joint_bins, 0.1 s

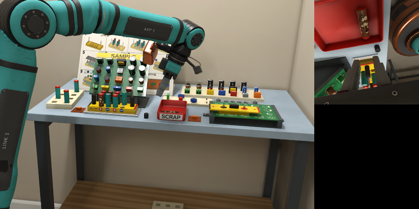R joints 46 12 90 16 97 -139, 555 -419 942, -2 41 -91, -100 -5 0, 26. Camera -696 -525 1312, 94 9 -32, 10 -99 3

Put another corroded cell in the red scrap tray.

120 122 132 119 120 132 53
